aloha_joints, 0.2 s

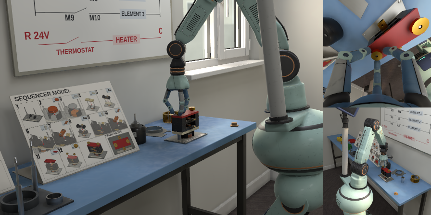R joints -25 14 124 -6 35 -171, 343 162 126, 0 0 -100, -94 -34 0, 34, tips 0 -25 146, 21 12 147, -21 12 146. Torso joints 279. Base. Camera -562 1434 445, 60 -77 -19, -79 -61 -4
[-0.428, 0.251, 2.157, -0.096, 0.612, -2.990, 0.24, 0.000, -0.025, 0.146, 0.021, 0.012, 0.147, -0.021, 0.012, 0.146, 0.279, 0.000, 0.000, 0.000]

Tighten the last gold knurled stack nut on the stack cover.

[-0.427, 0.251, 2.157, -0.095, 0.611, -2.988, 0.22, 0.000, -0.023, 0.146, 0.019, 0.011, 0.147, -0.020, 0.012, 0.147, 0.279, 0.000, 0.000, 0.000]
